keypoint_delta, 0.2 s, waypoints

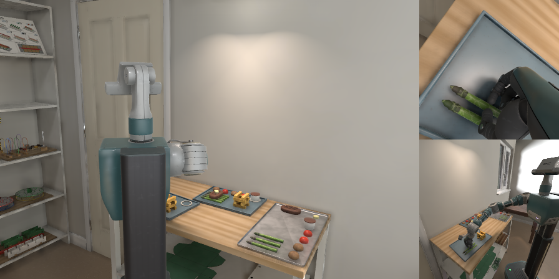R -325 680 1526, -22 95 -23, 60 32 74, 2, tips 18 34 106, 19 57 107, 6 44 65, -10 43 57, -22 41 52. Base. Camera 691, 1 22 98, 100 -3 0

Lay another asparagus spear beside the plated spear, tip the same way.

R501484500496498497502501504t500496500i500504500m500500501r500500500l500500500 B500500500
